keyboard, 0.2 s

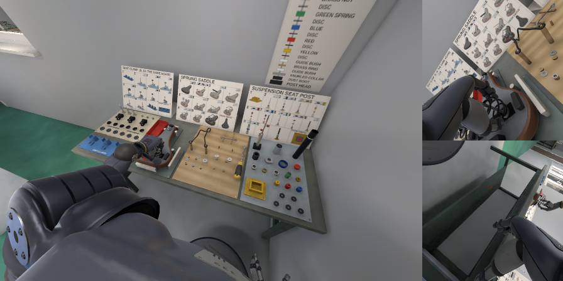R 233 745 -11, 52 30 80, -86 22 47, 96, tips 15 -12 123, 21 106 124, 4 106 125, -13 107 122, -28 104 102. L -269 568 432, -12 96 26, -34 20 -92, 37, tips 14 -18 124, 24 -68 125, 6 -72 126, -10 -43 56, -22 -42 51. Head 32 49. Camera 1448, 0 75 66, 100 0 0

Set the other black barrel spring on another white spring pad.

L> z18 thumb 1 10 0 index 0 -15 0 middle 0 -11 0 ring 0 2 4 little -1 -1 2
